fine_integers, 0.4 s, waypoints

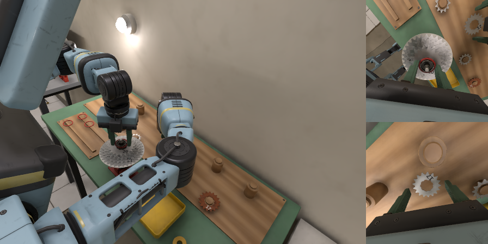R 601 -14 25, 0 0 -100, -33 -94 0, 87. L 391 -3 158, -1 0 -100, 71 -71 0, 41. Base. Camera 139 -455 652, 61 49 -62, 69 -72 10
60095,-1354,2451,30951,-5318,-65,8681,39062,-259,15799,-29019,-11980,79,4111,0,0,0

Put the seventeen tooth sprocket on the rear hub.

60082,-1255,936,30928,-5453,-65,8681,39070,-253,15790,-29022,-11980,84,2813,-2,-4,0
